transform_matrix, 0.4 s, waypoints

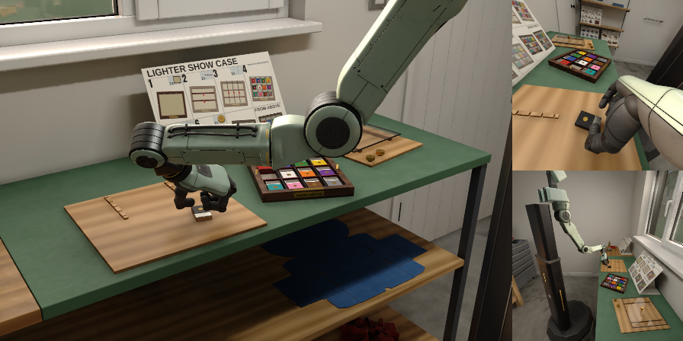R 544 -176 43, 16 -39 -91, -93 -37 0, 23, tips 22 27 129, 22 86 130, 8 53 89, -13 48 80. Base. Camera 339 965 629, 7 -91 -40, -100 -8 1
matrix: 0.337 -0.928 0.161 0.544 -0.841 -0.374 -0.392 -0.176 0.424 -0.004 -0.906 0.043; gripper: 0.023; thumb: 0.022 0.027 0.129; index: 0.022 0.086 0.130; middle: 0.008 0.053 0.089; ring: -0.013 0.048 0.080
base: 0.000 0.000 0.000

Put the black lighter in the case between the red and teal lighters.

matrix: 0.345 -0.926 0.156 0.545 -0.839 -0.379 -0.391 -0.175 0.421 0.004 -0.907 0.016; gripper: 0.024; ring: -0.014 0.049 0.079
